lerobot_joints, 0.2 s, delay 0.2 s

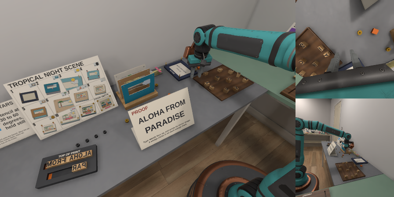R joints 15 0 104 0 77 16, 627 -150 124, 0 1 -100, 51 86 0, 33. Base. Camera 253 432 632, 57 -37 -73, -59 -80 -6
{"j1.pos": 15.0, "j2.pos": -0.4, "j3.pos": 104.1, "j4.pos": 0.4, "j5.pos": 76.6, "j6.pos": 15.7, "grip.pos": 30, "forward.pos": 0.0, "left.pos": 0.0, "turn_left.pos": 0.0}

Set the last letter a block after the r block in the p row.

{"j1.pos": 25.0, "j2.pos": 2.0, "j3.pos": 107.9, "j4.pos": -0.2, "j5.pos": 70.4, "j6.pos": -5.3, "grip.pos": 30, "forward.pos": 0.0, "left.pos": 0.0, "turn_left.pos": 0.0}
